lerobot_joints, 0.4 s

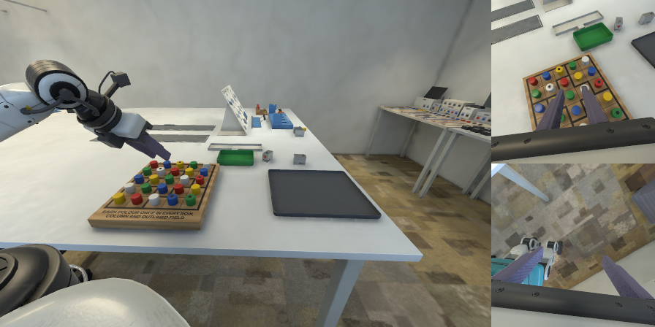R joints 2 139 25 95 -36 104 -157, 328 -339 274, 0 0 -100, 0 -100 0, 128. L joints 89 126 -57 125 -89 80 27, 299 579 155, 58 29 -76, 45 -89 0, 38. Torso joints 378. Base. Head 45 28. Camera 135 64 376, 63 62 -46, 70 -71 0
{"right_j1.pos": 2.4, "right_j2.pos": 139.1, "right_j3.pos": 24.8, "right_j4.pos": 94.8, "right_j5.pos": -36.5, "right_j6.pos": 104.3, "right_j7.pos": -157.5, "right_grip.pos": 100, "left_j1.pos": 89.0, "left_j2.pos": 126.1, "left_j3.pos": -57.0, "left_j4.pos": 124.7, "left_j5.pos": -89.0, "left_j6.pos": 79.8, "left_j7.pos": 27.4, "left_grip.pos": 30, "t1.pos": 378.3, "forward.pos": 0.0, "left.pos": 0.0, "turn_left.pos": 0.0, "pan.pos": 44.6, "tilt.pos": 27.7}

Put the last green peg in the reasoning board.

{"right_j1.pos": 2.4, "right_j2.pos": 139.2, "right_j3.pos": 24.9, "right_j4.pos": 94.7, "right_j5.pos": -36.4, "right_j6.pos": 104.4, "right_j7.pos": -157.5, "right_grip.pos": 100, "left_j1.pos": 89.4, "left_j2.pos": 128.0, "left_j3.pos": -47.8, "left_j4.pos": 129.8, "left_j5.pos": -82.8, "left_j6.pos": 86.7, "left_j7.pos": 31.3, "left_grip.pos": 30, "t1.pos": 378.3, "forward.pos": -0.1, "left.pos": 0.0, "turn_left.pos": 0.0, "pan.pos": 44.6, "tilt.pos": 27.7}
